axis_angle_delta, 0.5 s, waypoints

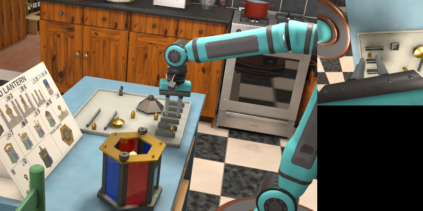R 421 -235 107, 0 1 -100, 98 -18 0, 31. Camera 789 1118 731, -21 -89 -39, -98 19 8

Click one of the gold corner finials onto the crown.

position: -1.1 -2.2 -4.0; rotation: -0.41 0.30 -0.86 0.9
